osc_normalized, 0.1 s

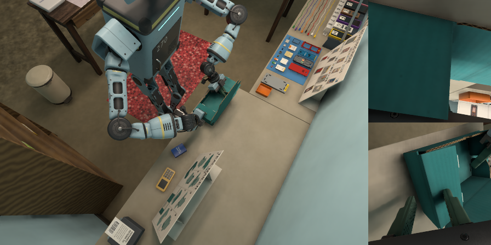R 411 -178 68, 11 62 -78, 8 77 63, 44. L 447 48 24, 69 -5 -72, 10 100 2, 3. Base. Camera 598 -639 1120, -23 33 -92, 86 52 -3

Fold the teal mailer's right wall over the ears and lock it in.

[0.011, 0.048, 0.008, -0.092, -0.039, -0.030, 0.20, 0.000, 0.000, 0.000, 0.000, 0.000, 0.000, 1.00, 0.000, 0.000, 0.000]
